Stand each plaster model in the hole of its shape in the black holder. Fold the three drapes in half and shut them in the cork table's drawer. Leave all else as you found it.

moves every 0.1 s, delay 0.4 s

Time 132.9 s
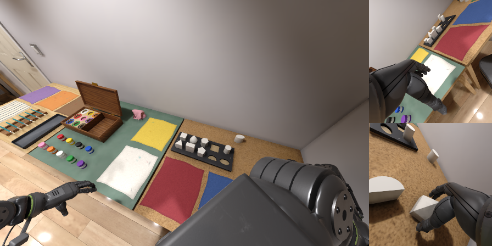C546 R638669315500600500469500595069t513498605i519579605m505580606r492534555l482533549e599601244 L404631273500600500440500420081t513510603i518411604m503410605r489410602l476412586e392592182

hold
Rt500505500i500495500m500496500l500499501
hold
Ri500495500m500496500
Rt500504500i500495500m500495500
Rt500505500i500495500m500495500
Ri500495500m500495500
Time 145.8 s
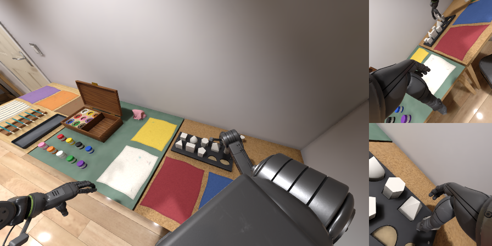C546 R556654352500600500528500596067t513500605i520579605m505579605r492534556l482533550e574621257 L404632272500600500440500420081t513510603i518411604m503410605r489410602l476412586e393592182

R530500475500479501500
R531500475500479500500
R531500475500479500500e531459484
R531500475500479500500e521468483
R531499475500479500500e510480483
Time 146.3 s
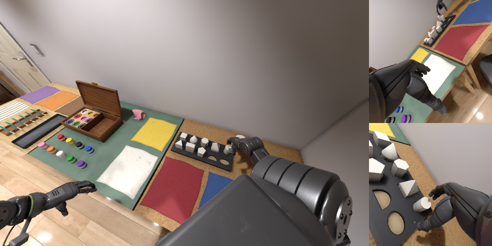C546 R570654340500600500494500600067t512500605i520579605m505579605r492534556l482533550e591609245 L404631273500600500440500420081t513510603i518411604m503410605r489410602l476412586e392592182

R531499475500479500500e501490483
R531499475500479500500e495498485
R530499475500479500500e492504488
R530500475500479500500e489510491
R530500475500478500500e492509495
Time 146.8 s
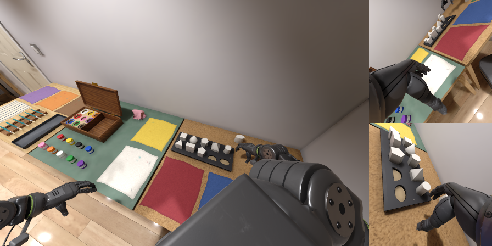C546 R583654330500600500463500593067t512500605i520579605m505579605r492534556l482533550e603594237 L404631273500600500440500420081t513510603i518411604m503410605r489410602l476412586e392592182

R530500475500478500500e498502499
R530500475500478500500
R530500475499479500500
R530500475499479500500
R530500475499479500500e515483507
